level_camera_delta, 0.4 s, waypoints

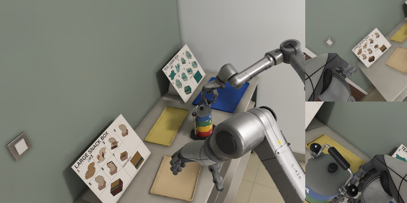R 192 997 1378, 1 100 0, -87 1 49, 24, tips 15 31 133, 27 74 136, 6 69 133, -11 46 60. L 36 602 504, 0 100 1, 78 0 -63, 104, tips 9 10 133, 25 -112 135, 6 -113 135, -11 -113 131. Base. Camera 1995, -9 56 82, 99 15 0

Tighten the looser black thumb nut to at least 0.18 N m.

R499499500500476502503t499498500i500500499m500502500r500499502 L500500500 B500500500
